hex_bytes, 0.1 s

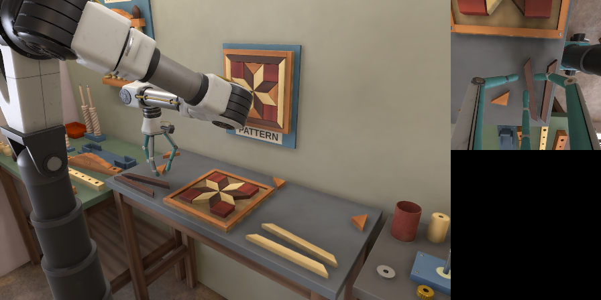R -255 503 1002, -1 100 0, -91 0 -41, 41, tips 0 -27 200, 24 13 199, -23 13 200. Base. Camera 563, -2 40 92, 100 4 0

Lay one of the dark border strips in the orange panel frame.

7A5850806800801709C35800800800800800800800800800800800800
